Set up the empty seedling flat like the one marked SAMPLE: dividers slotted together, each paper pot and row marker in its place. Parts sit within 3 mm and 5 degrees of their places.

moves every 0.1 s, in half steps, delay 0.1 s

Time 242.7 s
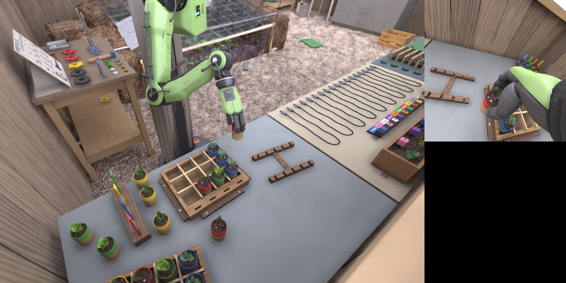C543 R518622398517598502510500401040t515519624i524574625m506574625r490542557e446613436

R497500500 B500500436
B500500435
B500500439
B500500449
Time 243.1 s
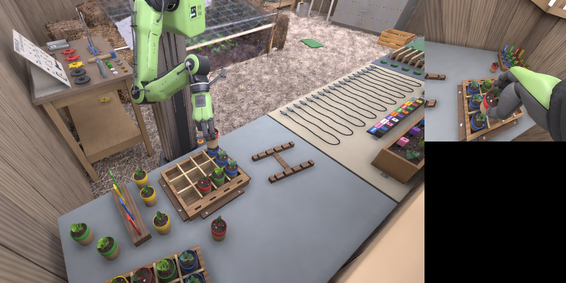C543 R493622389517598498491500400040t515519624i524574625m506574625r490542557e430613440

B500500462
B500500480
hold
R504500500
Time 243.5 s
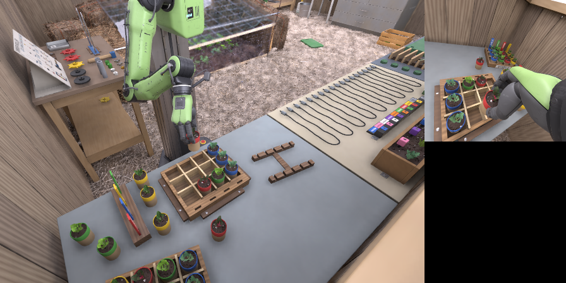C543 R480622386517598497482500402040t515519624i524574625m506574625r490542557e420613443

hold
R500498500
Rt502509499i499496500r500501499
hold
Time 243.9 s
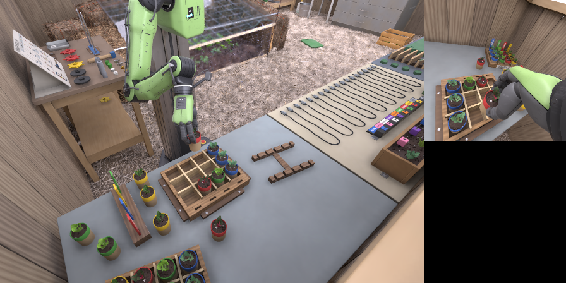C543 R481622386517598497482500402040t515519624i524574625m506574625r490542557e421613443

hold
R492510493502506501500
R483522484502510501500
R475534475502514501500
